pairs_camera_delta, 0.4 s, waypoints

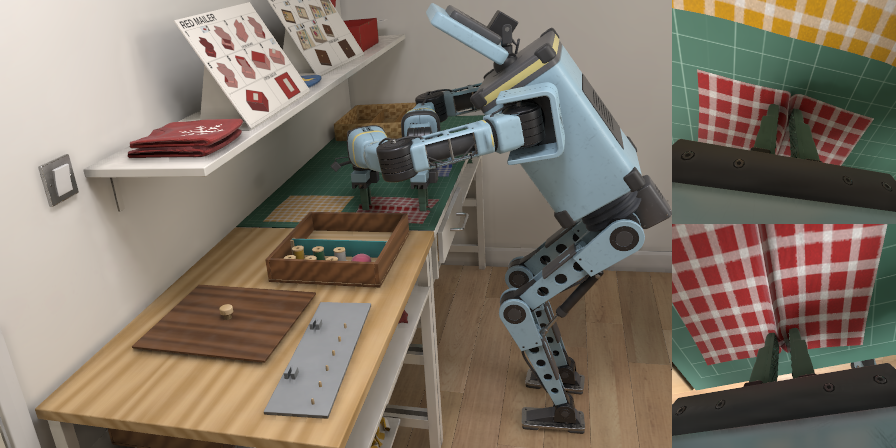R 265 -55 2044, 10 92 37, 31 -38 87, 15. L 96 -60 2107, 11 92 37, 32 -39 87, 15. Base. Camera 749, -11 -92 -37

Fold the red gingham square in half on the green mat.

R: position x=+0 y=+3 z=+0 rotation rx=-0.3 ry=+0.1 rz=-0.1 grip=-5 | L: position x=+1 y=+2 z=+2 rotation rx=+0.3 ry=+0.0 rz=-0.2 grip=-5 | base forward=+0 left=+0 turn_left=+0.0
